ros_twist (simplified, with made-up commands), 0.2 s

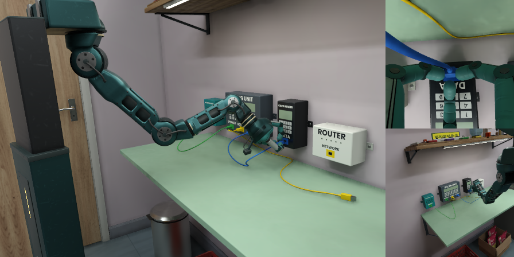R 624 -372 96, 80 -22 -55, 51 73 46, 15, tips 0 -17 136, 16 9 136, -10 6 133. Base. Camera -344 -996 420, 64 74 -22, 75 -66 -6

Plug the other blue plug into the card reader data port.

twist: {linear: {x: 0.022, y: -0.007, z: -0.003}, angular: {x: 0.00, y: 0.00, z: 0.00}}
gripper: {position: 0.000}
thumb: {thumb_x: 0.000, thumb_y: 0.000, thumb_z: 0.000}
index: {index_x: 0.000, index_y: 0.000, index_z: 0.000}
middle: {middle_x: 0.000, middle_y: 0.000, middle_z: 0.000}
cmd_vel: {linear: {x: 0.000, y: 0.000}, angular: {z: 0.00}}
